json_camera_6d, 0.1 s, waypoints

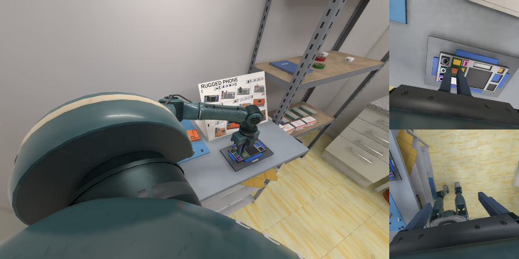R 322 167 106, 0 73 68, 53 58 -62, 110. L 217 99 666, 0 74 68, 91 -29 31, 13. Base. Head 58 43. Camera 564, 0 -73 -68
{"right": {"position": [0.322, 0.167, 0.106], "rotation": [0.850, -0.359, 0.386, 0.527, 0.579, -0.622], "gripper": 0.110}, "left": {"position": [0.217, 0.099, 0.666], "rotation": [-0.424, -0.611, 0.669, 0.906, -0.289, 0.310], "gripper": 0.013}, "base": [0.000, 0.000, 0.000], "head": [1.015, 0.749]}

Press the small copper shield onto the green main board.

{"right": {"position": [0.324, 0.166, 0.108], "rotation": [0.850, -0.357, 0.388, 0.527, 0.578, -0.623], "gripper": 0.110}, "left": {"position": [0.216, 0.112, 0.678], "rotation": [-0.421, -0.616, 0.666, 0.907, -0.288, 0.307], "gripper": 0.000}, "base": [0.000, 0.000, -0.001], "head": [1.009, 0.747]}
